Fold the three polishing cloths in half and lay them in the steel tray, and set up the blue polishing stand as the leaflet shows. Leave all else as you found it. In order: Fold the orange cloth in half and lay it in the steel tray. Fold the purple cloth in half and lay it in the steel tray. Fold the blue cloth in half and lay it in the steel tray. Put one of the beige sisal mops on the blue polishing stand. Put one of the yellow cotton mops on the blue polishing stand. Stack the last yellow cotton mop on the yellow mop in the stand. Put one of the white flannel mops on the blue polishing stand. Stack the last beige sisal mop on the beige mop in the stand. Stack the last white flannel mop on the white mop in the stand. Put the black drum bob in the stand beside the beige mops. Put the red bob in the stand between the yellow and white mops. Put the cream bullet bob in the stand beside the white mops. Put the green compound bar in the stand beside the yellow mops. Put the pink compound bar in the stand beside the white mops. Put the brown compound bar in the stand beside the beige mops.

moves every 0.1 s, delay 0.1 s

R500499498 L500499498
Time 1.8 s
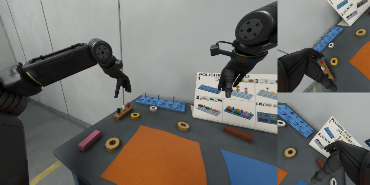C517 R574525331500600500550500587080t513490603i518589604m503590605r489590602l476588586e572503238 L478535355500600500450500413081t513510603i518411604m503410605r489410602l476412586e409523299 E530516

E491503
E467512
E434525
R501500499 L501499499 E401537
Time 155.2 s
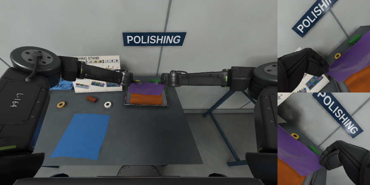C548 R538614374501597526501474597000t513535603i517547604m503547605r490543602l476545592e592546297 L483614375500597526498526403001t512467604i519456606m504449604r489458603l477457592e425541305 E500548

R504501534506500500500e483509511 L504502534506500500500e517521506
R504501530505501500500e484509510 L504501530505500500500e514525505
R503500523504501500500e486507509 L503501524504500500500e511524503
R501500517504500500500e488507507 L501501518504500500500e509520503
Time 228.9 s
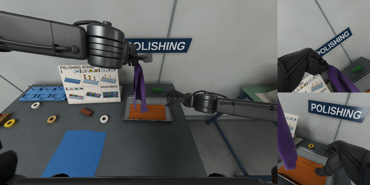C548 R536609328445583509503491600046t512510604i518569606m503569605r490569602l477571592e620552265 L493552333519591536497537407000t513461604i519454607m504463604r489462602l477460591e409513286 E500548

R500501481501499514500
R500501484501499512500
R500500486500499509500
R499500490500499507500
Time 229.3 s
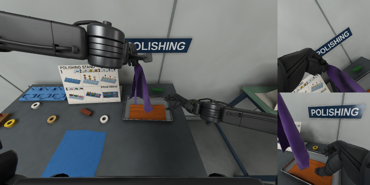C548 R536609323433573509503491600046t512510604i518569606m503569605r490569602l477571592e624556256 L493552333519591536497537407000t513461604i519454607m504463604r489462602l477460591e409513286 E500548

R499500494
hold
hold
hold
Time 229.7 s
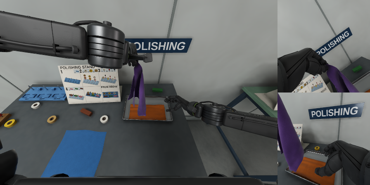C548 R536609321429570509503491600046t512510604i518569606m503569605r490569602l477571592e625557253 L493552333519591536497537407000t513461604i519454607m504463604r489462602l477460591e409513286 E500548

hold
hold
hold
hold
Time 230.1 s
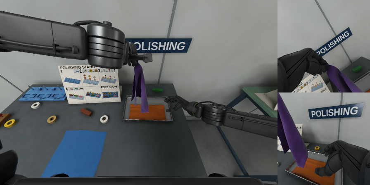C548 R536609321429570508503491600046t512510604i518569606m503569605r490569602l477571592e625557253 L493552333519591536497537407000t513461604i519454607m504463604r489462602l477460591e409513286 E500548

hold
hold
hold
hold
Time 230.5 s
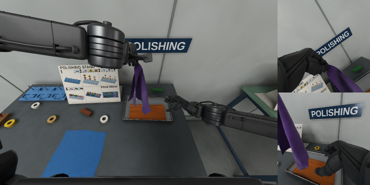C548 R536609321429570508503491600046t512510604i518569606m503569605r490569602l477571592e625557253 L493552333519591536497537407000t513461604i519454607m504463604r489462602l477460591e409513286 E500548

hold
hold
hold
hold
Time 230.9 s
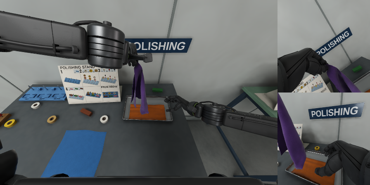C548 R536609321429570508503491600046t512510604i518569606m503569605r490569602l477571592e625557253 L493552333519591536497537407000t513461604i519454607m504463604r489462602l477460591e409513286 E500548

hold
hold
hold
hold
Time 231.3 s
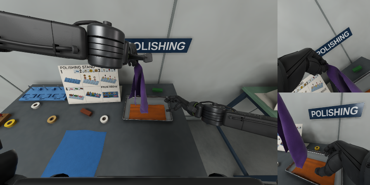C548 R536609321429570508503491600046t512510604i518569606m503569605r490569602l477571592e625557253 L493552333519591536497537407000t513461604i519454607m504463604r489462602l477460591e409513286 E500548

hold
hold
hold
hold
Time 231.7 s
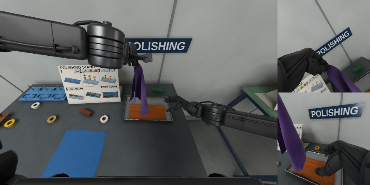C548 R536609321429570508503491600046t512510604i518569606m503569605r490569602l477571592e625557253 L493552333519591536497537407000t513461604i519454607m504463604r489462602l477460591e409513286 E500548

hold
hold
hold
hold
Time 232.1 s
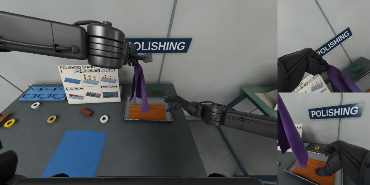C548 R536609321429570508503491600046t512510604i518569606m503569605r490569602l477571592e625557253 L493552333519591536497537407000t513461604i519454607m504463604r489462602l477460591e409513286 E500548

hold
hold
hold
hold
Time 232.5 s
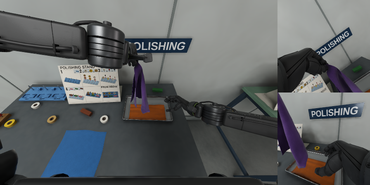C548 R536609321429570508503491600046t512510604i518569606m503569605r490569602l477571592e625557253 L493552333519591536497537407000t513461604i519454607m504463604r489462602l477460591e409513286 E500548

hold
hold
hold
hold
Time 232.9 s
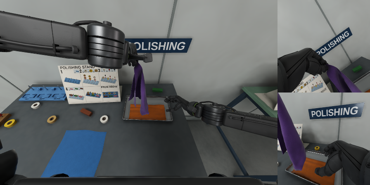C548 R536609321429570508503491600046t512510604i518569606m503569605r490569602l477571592e625557253 L493552333519591536497537407000t513461604i519454607m504463604r489462602l477460591e409513286 E500548

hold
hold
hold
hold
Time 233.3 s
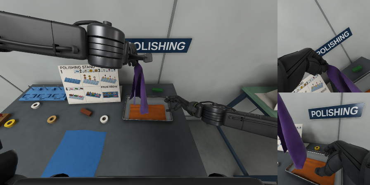C548 R536609321429570508503491600046t512510604i518569606m503569605r490569602l477571592e625557253 L493552333519591536497537407000t513461604i519454607m504463604r489462602l477460591e409513286 E500548

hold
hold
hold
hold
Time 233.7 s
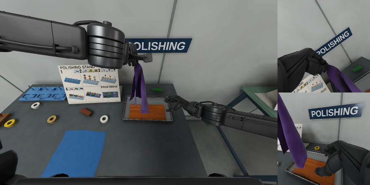C548 R536609321429570508503491600046t512510604i518569606m503569605r490569602l477571592e625557253 L493552333519591536497537407000t513461604i519454607m504463604r489462602l477460591e409513286 E500548

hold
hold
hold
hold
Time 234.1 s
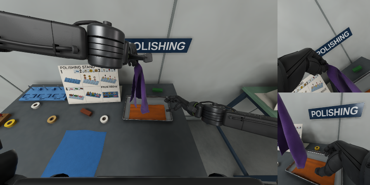C548 R536609321429570508503491600046t512510604i518569606m503569605r490569602l477571592e625557253 L493552333519591536497537407000t513461604i519454607m504463604r489462602l477460591e409513286 E500548

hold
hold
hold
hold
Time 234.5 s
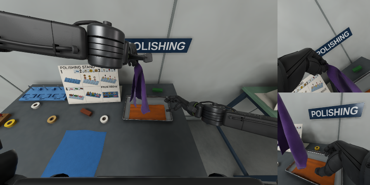C548 R536609321429570508503491600046t512510604i518569606m503569605r490569602l477571592e625557253 L493552333519591536497537407000t513461604i519454607m504463604r489462602l477460591e409513286 E500548

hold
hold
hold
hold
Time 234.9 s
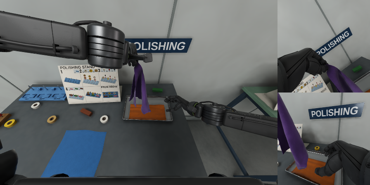C548 R536609321429570508503491600046t512510604i518569606m503569605r490569602l477571592e625557253 L493552333519591536497537407000t513461604i519454607m504463604r489462602l477460591e409513286 E500548

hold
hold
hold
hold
